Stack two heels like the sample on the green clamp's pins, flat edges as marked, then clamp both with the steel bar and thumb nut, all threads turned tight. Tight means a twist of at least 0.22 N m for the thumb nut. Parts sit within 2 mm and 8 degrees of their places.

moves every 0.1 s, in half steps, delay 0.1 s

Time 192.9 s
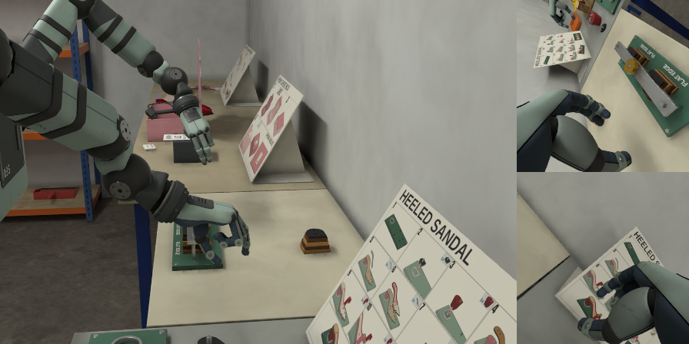C518 R487601445532595503594468513020t512517604i513562605m505536562r491534556e421519393 L463600576529595511465500594046t513490604i520432606m505431605r492466555e390509587

hold
hold
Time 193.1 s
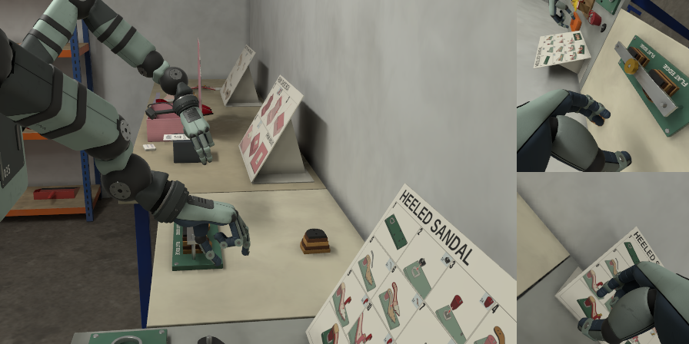C518 R487601445532595503594468513020t512517604i513562605m505536562r491534556e421519393 L463600576529595511465500594046t513490604i520432606m505431605r492466555e390509587

done
